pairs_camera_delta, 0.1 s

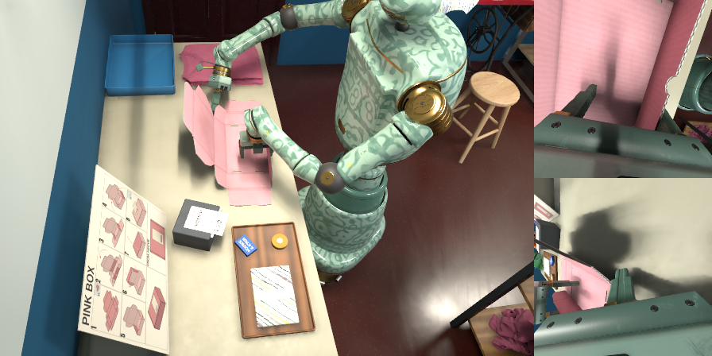R -200 -263 1559, -23 96 13, -47 -23 85, 0. L -37 -86 1458, -4 44 90, 99 -8 8, 89. Base. Camera 1123, 10 -60 -79

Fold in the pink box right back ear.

R: position x=+37 y=+9 z=+2 rotation rx=+5.6 ry=-1.1 rz=+4.7 | L: position x=+0 y=+6 z=+8 rotation rx=+0.3 ry=+1.7 rz=-1.1 grip=+1 | base forward=+0 left=+0 turn_left=+0.0
